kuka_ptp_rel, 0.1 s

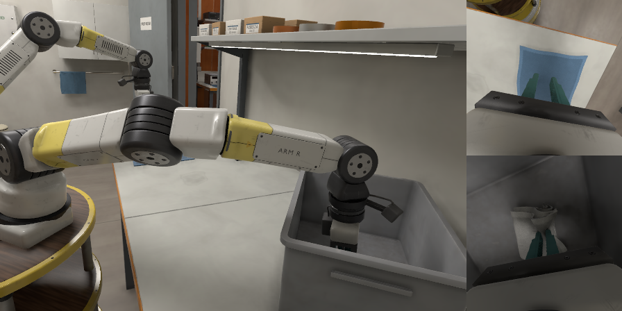R joints -79 -61 -123 48 -52 73 -149, 192 -887 38, 4 -13 -99, -100 5 -5, 11. L joints -14 42 12 71 -17 72 -17, 669 -37 154, 0 0 -100, 72 70 0, 30. Camera -386 -834 473, 89 32 -33, 36 -93 6

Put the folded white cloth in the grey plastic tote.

R: PTP_REL {A1 -0.31, A2 -0.05, A3 -0.19, A4 -0.39, A5 -0.13, A6 0.34, A7 -0.02}
R: GRIP(6.8)
